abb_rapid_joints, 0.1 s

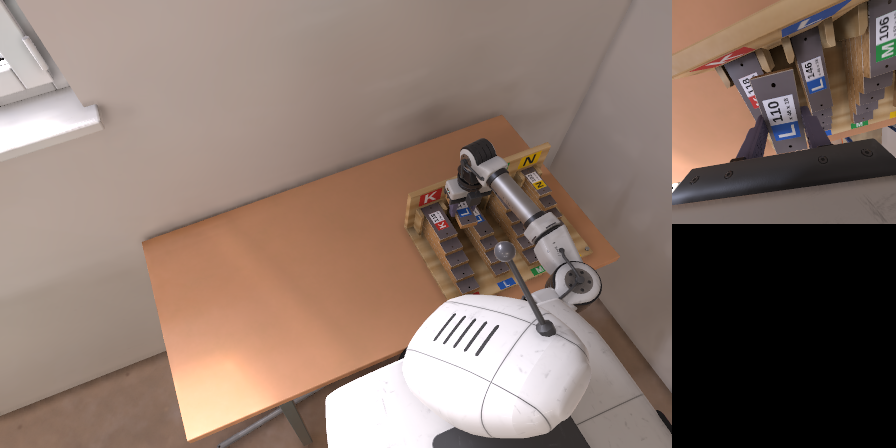R joints 86 98 -85 93 -82 94 14, 658 -339 178, -1 0 -100, -12 -99 0, 45. Torso joints 687. Base. Camera 54 216 1322, 51 -16 -84, -37 -93 -5
MoveAbsJ [86.2,97.9,-85.3,93.4,-81.7,94.5,14.5], vmax, fine, tool0;
g_MoveTo 45.0;
Set_torso [687.0];
Set_base [0.0,0.0,0.0];

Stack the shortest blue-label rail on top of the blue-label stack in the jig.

MoveAbsJ [87.6,96.3,-86.6,88.7,-83.8,93.3,3.6], vmax, fine, tool0;
g_MoveTo 35.1;
Set_base [0.0,0.2,0.0];
